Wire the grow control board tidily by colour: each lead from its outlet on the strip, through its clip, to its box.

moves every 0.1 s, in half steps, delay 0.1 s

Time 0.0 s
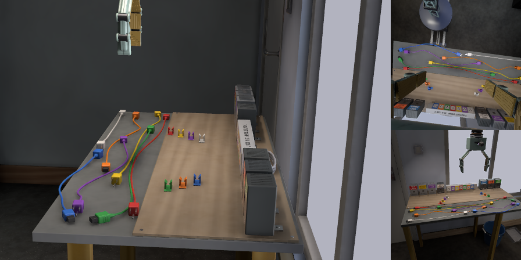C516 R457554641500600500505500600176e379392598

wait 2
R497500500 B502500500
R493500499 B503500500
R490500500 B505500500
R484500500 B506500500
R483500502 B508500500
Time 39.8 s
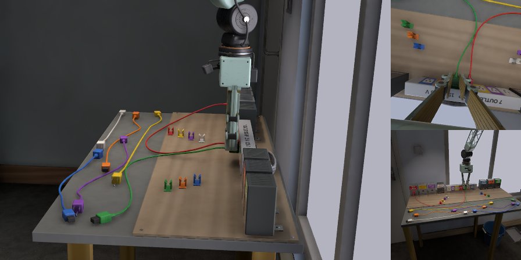C516 R529614631500600500503500600021e466433604

R500500500500502500500
R497500500
hold
hold
R498500499499502502510
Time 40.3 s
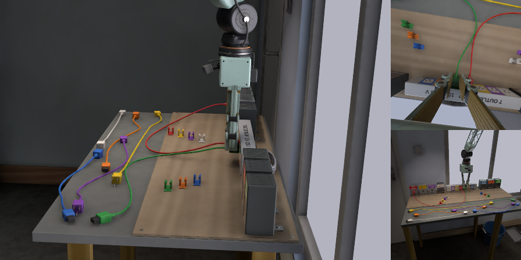C516 R529614631500600500503500600021e466433604

hold
hold
hold
hold
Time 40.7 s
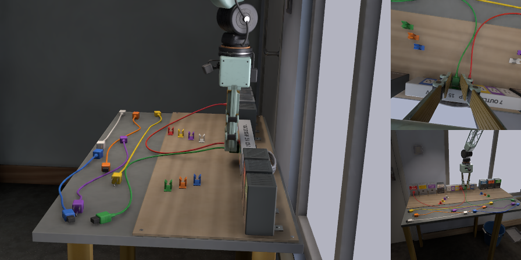C516 R528614631500600500504500600031e466433604

hold
R489476501
R477454497500504500505
R462450480500516500500
R457468461500528500500
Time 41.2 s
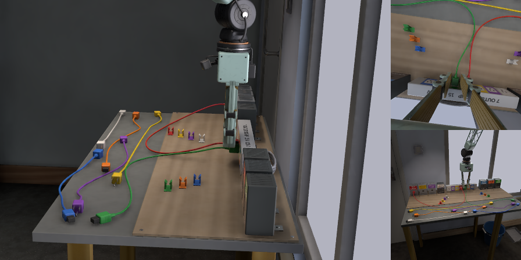C516 R526609631500600500505500600031e463429603

R457488448502536501500
R458496446500538503500
R461504446499538502500
R464504446499538502500
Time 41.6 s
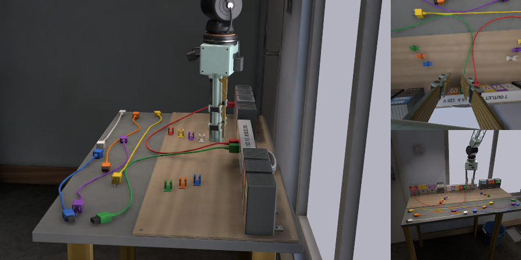C516 R517605622501600501528499596036e459420598

R462504445499538502500
R462506445498540503500
R461504446498540503500
R463502447499538502500
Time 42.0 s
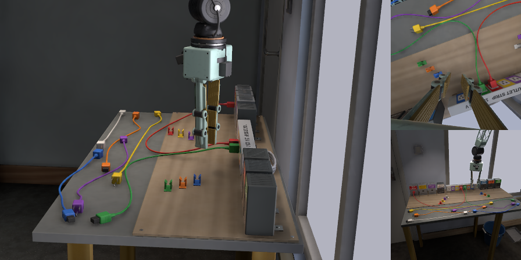C516 R510606611501600501553499585036e458417592

R463504447499538502500
R461506446499538502500
R463504447499538502500
R463502447499538502500
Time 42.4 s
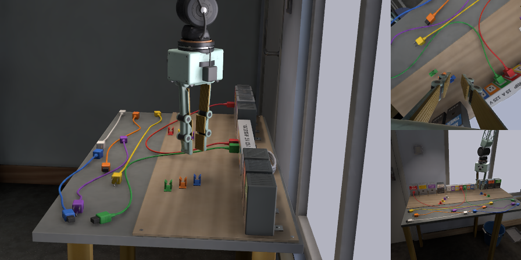C516 R502607600501600501575499566036e457414586

R463504447498538503500
R461504446499538502500
R463504447499538502500
R461504446499540502500
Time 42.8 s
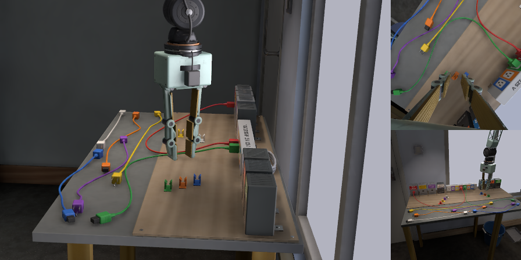C516 R494608589501600501590499543036e457411579

R463506447499540502500
R461504446499538502500
R462504445499538502500
R463504447499538502500
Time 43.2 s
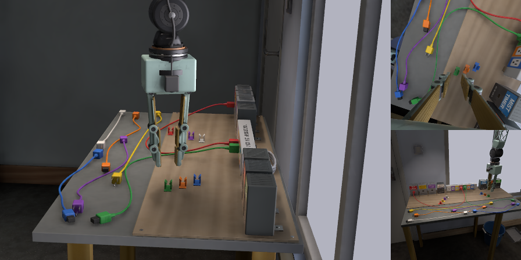C516 R486609578501600501599499516036e457410572

R463504447498538503500
R463504447499538502500
R461504446499538502500
R464504446499538502500
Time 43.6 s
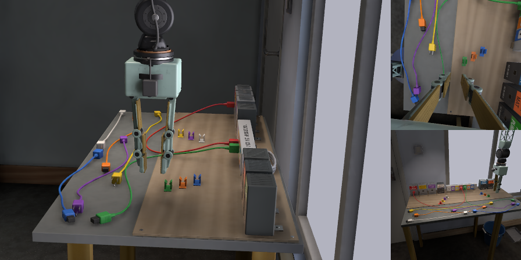C516 R478610567501600500599499489036e458409564

R463504447499538502500
R463504447500538503500
R463504447499538502500
R463504447499540502500
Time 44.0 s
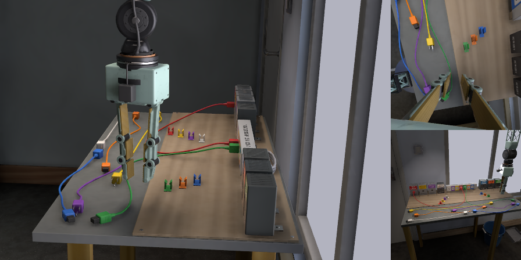C516 R470611556501600500592499462036e458408555

R463510447500540500500
R460516448500538500500
R461522449499538502500
R466524453499538502500
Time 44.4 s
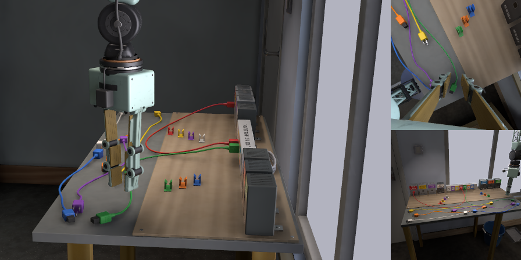C516 R462612545501600500578500438036e460409545

R473522460499532502500
R478518470499524502500
R488508486
R497502495499504502500
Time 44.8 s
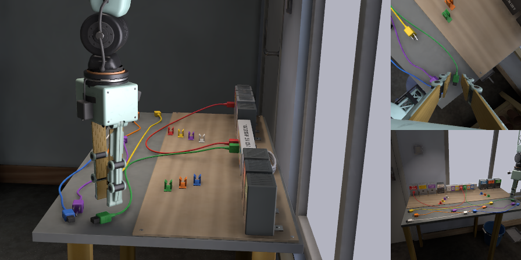C516 R456616537500600501562500421036e463414536

hold
hold
R502518501
R500536500498498499500
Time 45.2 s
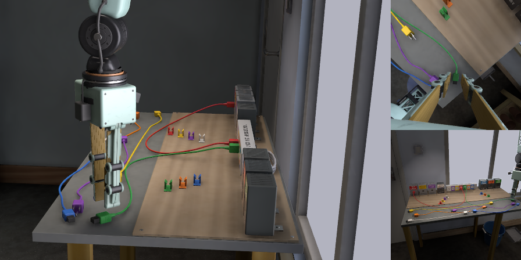C516 R456617536500600500560500420036e463414535

R501544498500496500500
R500536500
R500520500
hold
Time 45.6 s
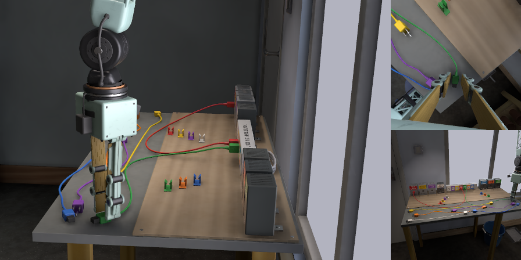C516 R456624536500600500562500421036e470422535

hold
R500500500498500499464
R500500500
hold
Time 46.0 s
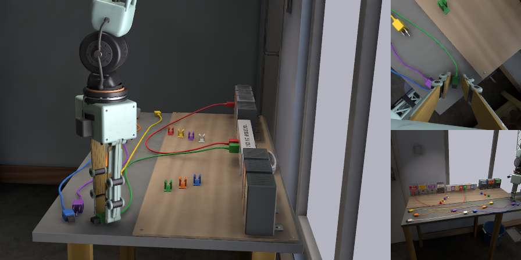C516 R456625536500600500562500421036e470423535

hold
hold
hold
hold
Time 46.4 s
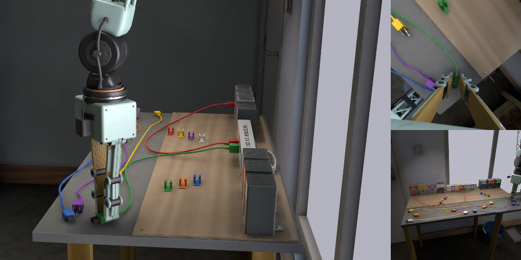C516 R456625536500600500562499421021e470423535

hold
hold
hold
R500472500
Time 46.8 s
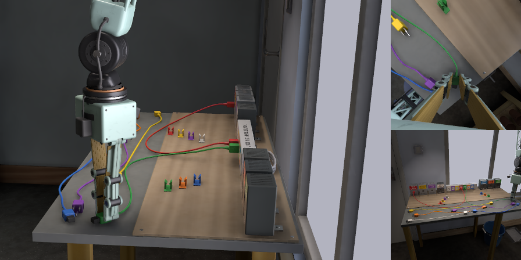C516 R456625536500600500562499421021e470423535

R503446500500494500500
R513438500500482500500
R524456499502468501500
R530472498500460503500
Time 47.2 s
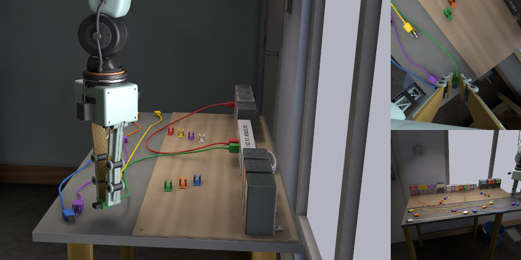C516 R458616536501600500568499427021e463414536

R528476497500460500500
R528480500500460500500
R527480498500460500500
R527480498500460500500
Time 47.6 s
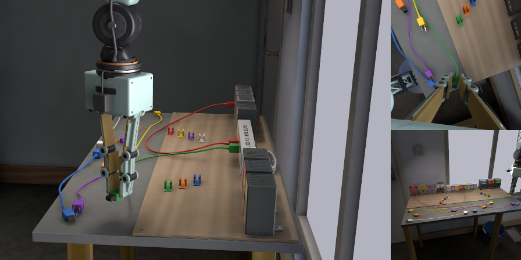C516 R464611536500600500587500450021e458409536

R530480498500460497500
R530480498500460497500
R528480500500460500500
R530478498500460500500
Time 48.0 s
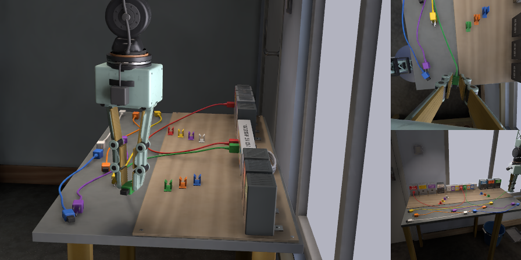C516 R469607535500600500597500477021e455405537

R527480498500460500500
R528480497501460498500
R530484498501462498500
R530486498500462500500
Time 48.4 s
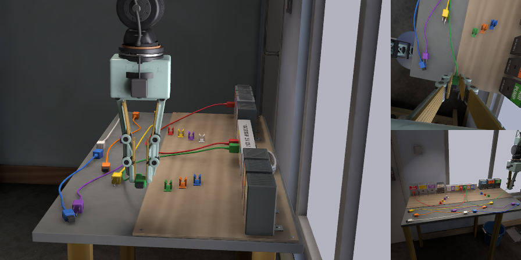C516 R475602535500600500600500506021e452402537

R531492496498460499500
R531496496498460499500
R534500496501460498500
R534504496500460500500
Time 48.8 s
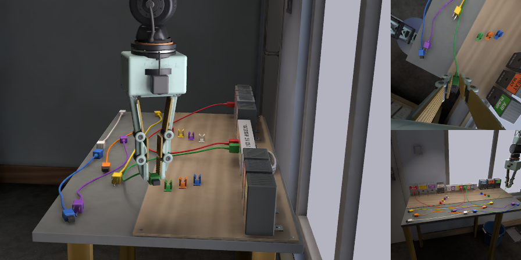C516 R482601534500600500594500534021e452402537

R535506495500460500500
R535506495500460497500
R533506493500460497500
R532506495500460497500
